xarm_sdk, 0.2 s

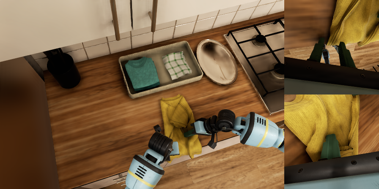R 640 37 927, 11 60 -79, 14 78 61, 0. L 582 152 935, -7 -23 -97, -23 -94 24, 34. Base. Camera 448 320 1944, 40 -13 -91, -29 -96 1
right.set_servo_cartesian([639.9, 36.9, 927.5, 142.3, -0.3, 169.7])
right.set_gripper_position(0)
left.set_servo_cartesian([582.0, 152.4, 934.9, 166.1, 0.7, -13.9])
left.set_gripper_position(263)
base.move(0.0, 0.0, 0.0)

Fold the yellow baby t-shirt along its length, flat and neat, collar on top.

right.set_servo_cartesian([640.0, 36.8, 926.4, 142.4, -0.3, 169.7])
left.set_servo_cartesian([582.5, 151.8, 930.0, 166.1, 0.6, -13.8])
base.move(0.1, 0.0, 0.0)
